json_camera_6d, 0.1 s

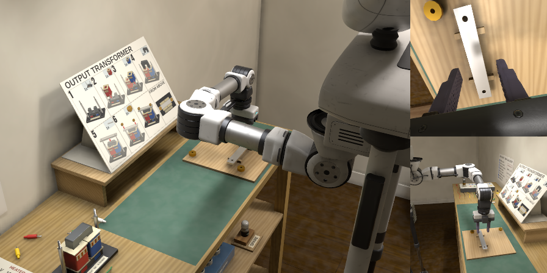R 116 1 1778, -1 85 52, -88 -25 40, 48. Base. Camera 1016, 0 -85 -52
{"arm": {"position": [0.116, 0.001, 1.778], "rotation": [-0.469, 0.455, -0.757, -0.883, -0.250, 0.396], "gripper": 0.048}, "base": [0.000, 0.000, 0.000]}

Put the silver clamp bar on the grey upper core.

{"arm": {"position": [0.134, 0.007, 1.806], "rotation": [-0.469, 0.460, -0.754, -0.883, -0.252, 0.395], "gripper": 0.048}, "base": [0.000, 0.000, 0.000]}
